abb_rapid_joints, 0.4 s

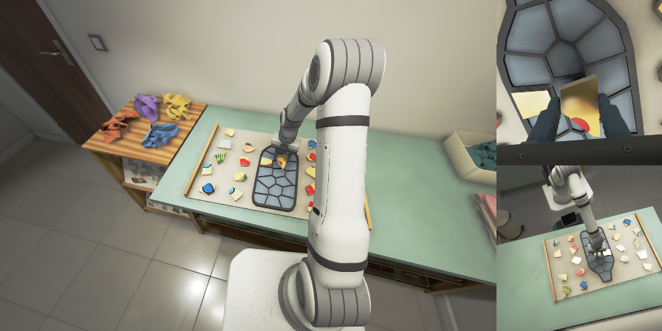R joints -6 38 107 1 34 21, 577 55 73, 1 1 -100, -28 -96 -1, 43. Torso joints 514. Base. Camera -1 157 739, 62 5 -79, 9 -100 0
MoveAbsJ [-5.8,37.7,107.3,1.1,34.5,21.0], vmax, fine, tool0;
g_MoveTo 43.3;
Set_torso [514.4];
Set_base [0.0,0.0,0.0];

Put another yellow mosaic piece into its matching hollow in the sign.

MoveAbsJ [-1.7,34.4,117.2,0.7,28.5,8.4], vmax, fine, tool0;
g_MoveTo 26.5;
